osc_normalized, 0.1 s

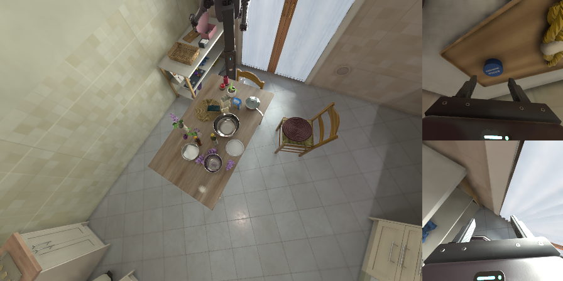R 401 -213 147, 53 5 -85, 9 -100 0, 80. L 563 505 69, 49 10 -87, -19 98 0, 71. Base. Camera -2033 103 1544, 36 14 -92, -4 -99 -16

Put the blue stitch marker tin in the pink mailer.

[0.000, 0.000, 0.000, 0.000, 0.000, 0.000, -0.45, 0.018, 0.004, -0.076, 0.000, 0.000, 0.000, -0.34, 0.000, 0.000, 0.000]
